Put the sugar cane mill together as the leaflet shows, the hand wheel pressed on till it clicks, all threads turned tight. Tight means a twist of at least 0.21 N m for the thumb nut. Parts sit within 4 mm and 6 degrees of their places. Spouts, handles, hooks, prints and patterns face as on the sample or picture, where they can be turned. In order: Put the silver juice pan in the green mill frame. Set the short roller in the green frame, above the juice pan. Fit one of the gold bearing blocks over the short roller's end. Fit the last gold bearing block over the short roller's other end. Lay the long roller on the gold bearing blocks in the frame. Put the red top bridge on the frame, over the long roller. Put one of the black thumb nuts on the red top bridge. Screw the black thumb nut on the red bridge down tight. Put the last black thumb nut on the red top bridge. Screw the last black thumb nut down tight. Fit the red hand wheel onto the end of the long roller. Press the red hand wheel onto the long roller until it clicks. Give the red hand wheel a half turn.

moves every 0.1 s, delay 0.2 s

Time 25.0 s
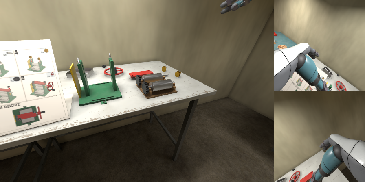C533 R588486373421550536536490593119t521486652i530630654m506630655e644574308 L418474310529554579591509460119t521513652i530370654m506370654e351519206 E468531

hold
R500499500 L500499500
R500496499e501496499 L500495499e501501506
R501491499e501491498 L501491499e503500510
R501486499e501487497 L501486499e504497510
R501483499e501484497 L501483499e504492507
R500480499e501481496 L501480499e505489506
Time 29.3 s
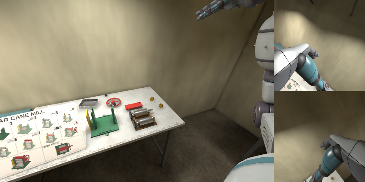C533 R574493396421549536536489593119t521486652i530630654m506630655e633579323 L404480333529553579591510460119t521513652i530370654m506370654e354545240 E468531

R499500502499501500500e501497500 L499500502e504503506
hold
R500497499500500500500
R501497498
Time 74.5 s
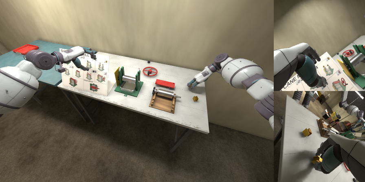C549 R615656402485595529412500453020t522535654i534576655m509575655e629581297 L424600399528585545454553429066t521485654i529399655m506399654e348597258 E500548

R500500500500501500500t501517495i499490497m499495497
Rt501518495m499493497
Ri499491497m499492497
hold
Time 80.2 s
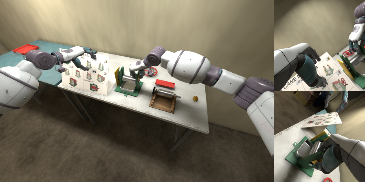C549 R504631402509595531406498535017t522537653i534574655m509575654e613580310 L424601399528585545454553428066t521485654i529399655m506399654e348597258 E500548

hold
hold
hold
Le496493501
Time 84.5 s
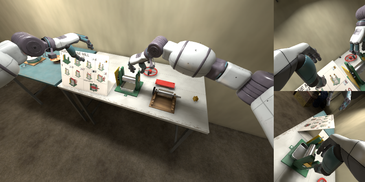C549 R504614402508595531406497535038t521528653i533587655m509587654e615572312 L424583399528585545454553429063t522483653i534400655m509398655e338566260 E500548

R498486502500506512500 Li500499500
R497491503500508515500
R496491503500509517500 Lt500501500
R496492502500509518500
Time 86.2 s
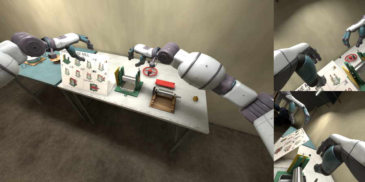C549 R498600405462585537439447559038t521529653i533588655m509587654e622590299 L424583399528585545454553429065t522485653i534399655m509399655e337566260 E500548

B492500468
B489500456
B486500445
L501499499500500500500 B484500435
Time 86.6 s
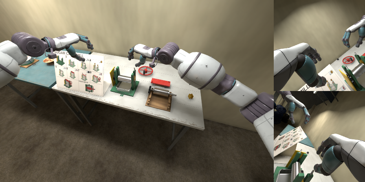C550 R498601405462585537439447560038t521529653i533588655m509587654e620590301 L424583399529585545454553429065t522485653i534399655m509399655e337566258 E500548

B482500426
B481501421
L501499499 B480501418
B480501417
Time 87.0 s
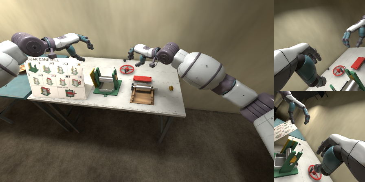C550 R498601405462585537439447559038t521529653i533588655m509587654e619590303 L424583399529585545454553429065t522485653i534399655m509399655e336566256 E500548

B480501417
B481501421
B483500427
B485500435
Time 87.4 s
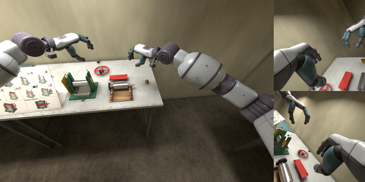C549 R498600405462585537439447559038t521529653i533588655m509587654e619590303 L424583399529585545454553429065t522485653i534399655m509399655e336566256 E500548

R499500501 B487500445
B489500456
B492500469
B495500482
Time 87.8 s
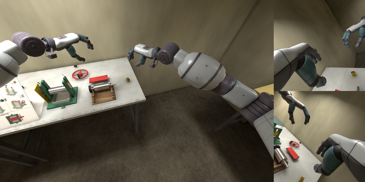C549 R498600405462585537439447559038t521529653i533588655m509587654e620590301 L424583399528585545454553428065t522485653i534399655m509399655e336566258 E500548

hold
hold
L499501501
hold
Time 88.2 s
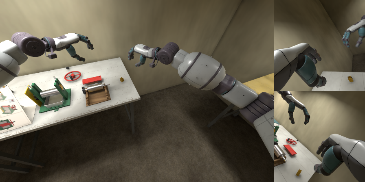C549 R498600405462585537439447559038t521529653i533588655m509587654e621590299 L424583399528585545454553429065t522485653i534399655m509399655e337566260 E500548

hold
hold
hold
hold
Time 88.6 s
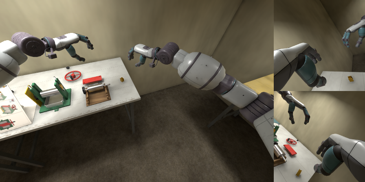C549 R498600405462585537439447559038t521529653i533588655m509587654e621590299 L424583399529585545454553429065t522485653i534399655m509399655e337566260 E500548

hold
L503504502499500501500
L507508504499501502500
L513515508497502504500
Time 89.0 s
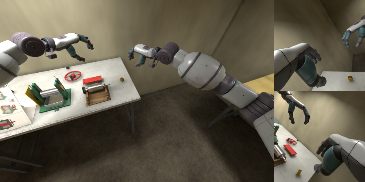C549 R498600405462585537439447559038t521529653i533588655m509587654e622590299 L424583399529585545454553429065t522485653i534399655m509399655e338566260 E500548

L518523512496503507500
L525532516495504509500
L531538519494504511500
L534540521493504512500
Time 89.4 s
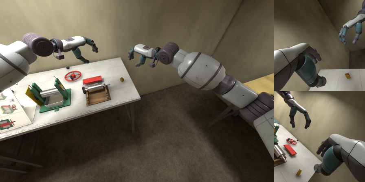C549 R498600405462585537439447559038t521529653i533588655m509587654e622590299 L430590402524588540449547428065t522485653i534399655m509399655e341569266 E500548

L535542521493504512500e531512542
L535543520493505512500
L535542520493505513500
L535542521493505513500
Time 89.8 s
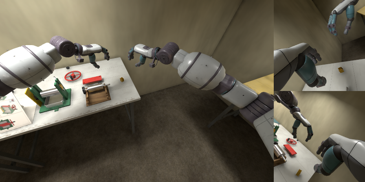C549 R498600405462585537439447559038t521529653i533588655m509587654e621590299 L444609411510595529437528428065t522485653i534399655m509399655e355576285 E500548

L535543521493505512500
L535542521493504512500
L534541519494504512500
L529535517495504510500e540502530
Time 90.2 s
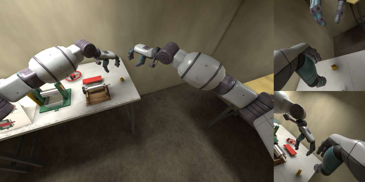C549 R498600405462585537439447559038t521529653i533588655m509587654e621590299 L456625418497598520429512431065t522485653i534399655m509399655e368580297 E500548

L523528513496503508500
L515519509497502506500
L510513505498501504500
L504505503
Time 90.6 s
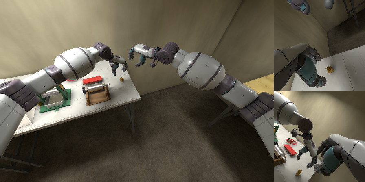C550 R498600405462585537439447559038t521529653i533588655m509587654e621590299 L467639424484598512425496434065t522485653i534399655m509399655e387582311 E500548

hold
hold
hold
L501505500t500498500i500502500m500502500
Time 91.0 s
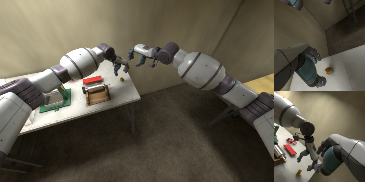C549 R498600405462585537439447559038t521529653i533588655m509587654e621590299 L468640425482598512425494434065t522485653i534399655m509399655e389582312 E500548

L501509500500501500500t500495500i500505500m500505500
L503517499m500505500
L503521499t500496500i500505500m500505500
L503524499t500496500i500505500m500505500
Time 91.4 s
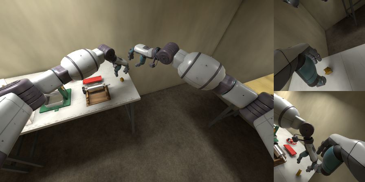C549 R498600405462585537439447559038t521529653i533588655m509587654e621590299 L469643425482598512424494435059t522482653i534402655m509402655e389583312 E500548

L501523500t500496500i500505500m500505500
L500519501t500496500i500506500m500505500
L498516501t500496500i500506500m500505500
L498513502t499496500i500506500m500505500
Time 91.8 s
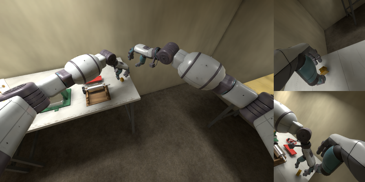C549 R498600405462585537439447559038t521529653i533588655m509587654e621590299 L470653424482598512424494435047t522477653i534409655m509409655e392587312 E500548

L498510501t499496500i500506500m500505500
L499506501t500495500i500506500m500505500
Lt500495500i500506500m500505500
Lt500495500i500506500m500505500
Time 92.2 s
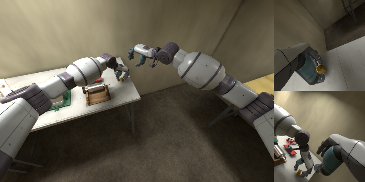C549 R498600405462585537439447559038t521529653i533588655m509587654e621590299 L469657425482598512424494435037t521473653i534416655m509415655e392589311 E500548

Lt500495500i500506500m500505500
Lt500495500i500506500m500505500
Lt500495500i500506500m500505500
Lt500494500i500506500m500505500
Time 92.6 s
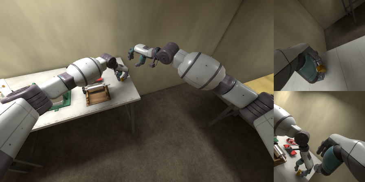C549 R498600405462585537439447559038t521529653i533588655m509587654e621590299 L469657425482598512424494435025t522467654i534423655m509421655e393589311 E500548

Lt500499500i500501500m500502500
Lt500494499i499503499m500501499
Lt501490497i499504498m500503498
Lt501487497i499506498m499505498
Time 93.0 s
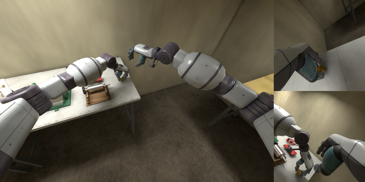C549 R498600405462585537439447559038t521529653i533588655m509587654e621590299 L469657425482598512424495435020t521466654i534426655m509424655e393589311 E500548

L500497500
L500493500t501488497i499507498m499506498
L498484499i499508498e494490501
L495474498500501500500
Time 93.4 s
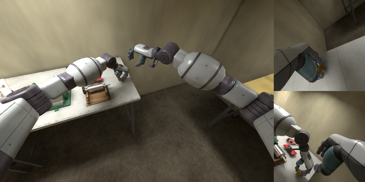C549 R498600405462585537439447559038t521529653i533588655m509587654e621590299 L469656425482598512424494435018t521464653i534426655m509424655e392589311 E500548

L485467494500502500500
L472467487500503500500
L460470482500503500500
L453472480500503499500
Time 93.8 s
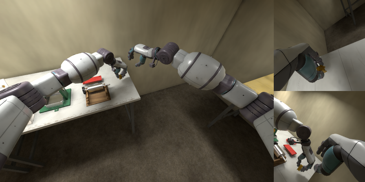C550 R498601405462585537439447559038t521529653i533588655m509587654e621590299 L465646424482598513423495436018t521464653i534427655m509424655e388585311 E500548

L451474479499503499500e460484475
L450474478499504500500e461483474
L451473478499504500500e464483473
L451474478499504500500e466485472
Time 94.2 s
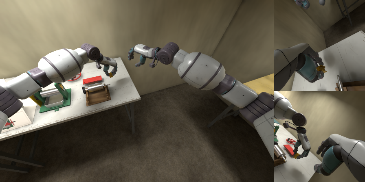C549 R498601405462585537439447559038t521529653i533588655m509587654e622590299 L447635416483598514420495440018t521464653i534427655m509424655e373580302 E500548

L451474479499504500500e468484472
L451475478499504500500e470484472
L451474479499504500500
L450473479499504500500
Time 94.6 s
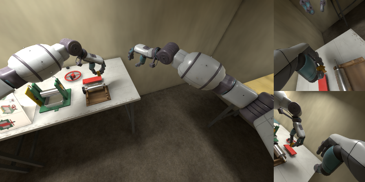C549 R498601405462585537439447559038t521529653i533588655m509587654e622590299 L428625407484598515417495444018t521464653i534427655m509424655e359573291 E500548

L450474478499504500500
L450474478499504500500
L450474478499504500500
L451474479499503500500e481482472
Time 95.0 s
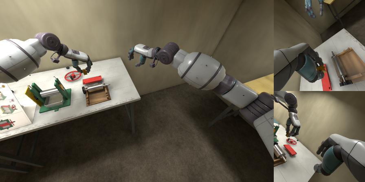C549 R498600405462585537439447559038t521529653i533588655m509587654e621590299 L408614399485598516414495449018t521464653i534427655m509424655e348567279 E500548

L451474479500503500500
L450474479500504500500
L450477478499504500500
L449480478499504500500
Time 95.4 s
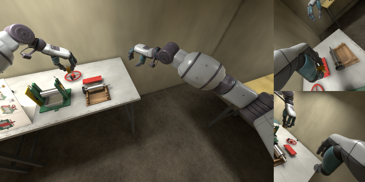C550 R498600405462585537439447559038t521529653i533588655m509587654e622590299 L388604390486598517412495453018t521464653i534427655m509424655e340561267 E500548

L448484477499504500500
L447489477499504500500
L446495476499504500500e491489476
L446501477500504500500e492490478
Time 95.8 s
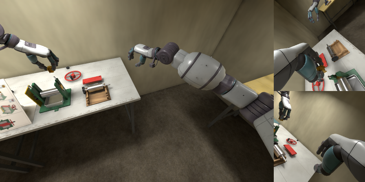C550 R498600405462585537439447559038t521529653i533588655m509587654e621590299 L368596382487598517409495459018t521464653i534427655m509424655e335556257 E500548

L447505477500503500500e493492479
L450509477499503500500e494493483
L457512481499503501500e496496487
L468517487
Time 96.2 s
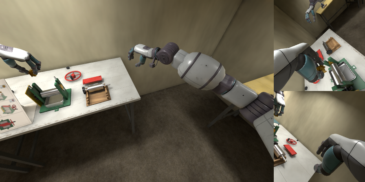C549 R498600405462585537439447559038t521529653i533588655m509587654e622590299 L344598371488598518407495464018t521464653i534427655m509424655e331552246 E500548

L482519492500501500500
L492518496t502488497i498508497m500506498
L498511499
L501504501500500501500
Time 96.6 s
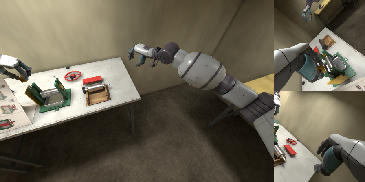C549 R498600405462585537439447559038t521529653i533588655m509587654e622590299 L335604367489598518406495466018t521464653i534427655m509424655e330552243 E500548

hold
hold
hold
L500503500500499500500
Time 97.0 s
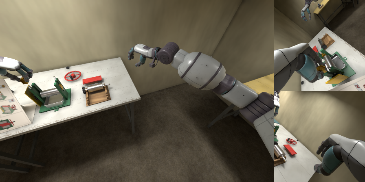C549 R498600405462585537439447559038t521529653i533588655m509587654e621590299 L334606368488598518406495466018t521464654i534427655m509425655e330552243 E500548

L501507500500497499500
L502512501500495498500
L502514501501494498500
L501513501501495499500
L500511500
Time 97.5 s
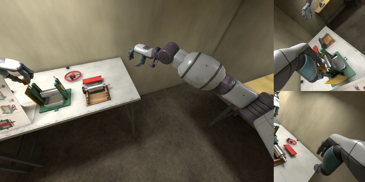C549 R498600405462585537439447559038t521529653i533588655m509587654e622590299 L335610368489598517408496462018t521464654i534427655m509425655e330553242 E500548

L500510500500499500500
L500510500
L500512500
L500514500
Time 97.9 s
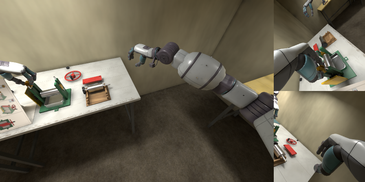C549 R498600405462585537439447559038t521529653i533588655m509587654e622590299 L335614368489598517409497458018t521464654i534427655m509425655e330553241 E500548

L500516500
L500515500500500502500
L501512500498500505500
L502510500497500508500
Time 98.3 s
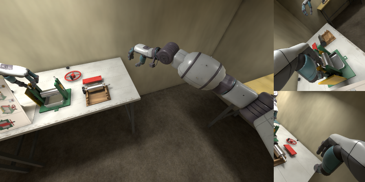C549 R498600405462585537439447559038t521529653i533588655m509587654e621590299 L335619368489598517409497458018t521464654i534427655m509425655e330555242 E500548

L503509501496499510500
L503509501496500511500
L502509501497500510500
L501510500497500509500
